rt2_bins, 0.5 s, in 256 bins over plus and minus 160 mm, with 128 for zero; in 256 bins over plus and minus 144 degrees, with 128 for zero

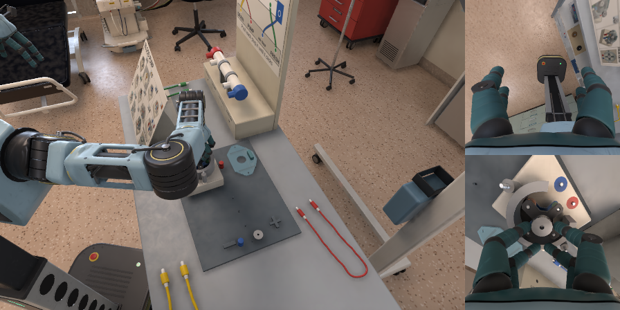R 349 -463 114, 0 0 -100, 16 99 0, 32, tips 19 -24 131, 19 24 131, -19 10 127, -19 -11 127. L 446 138 356, 0 0 -100, 0 -100 0, 112, tips 19 66 131, 19 -66 131, -19 -66 131, -19 66 131. Base. Camera -233 -677 848, 62 10 -78, 16 -99 0

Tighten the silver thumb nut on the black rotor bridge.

0 119 140 128 128 128 182 187 128 129 128 128 126 128 128 137 131 128 119 131 128 128 128 128 128 128 0 128 128 128 128 128 128 128 128 128 128 128 128 128 128 128
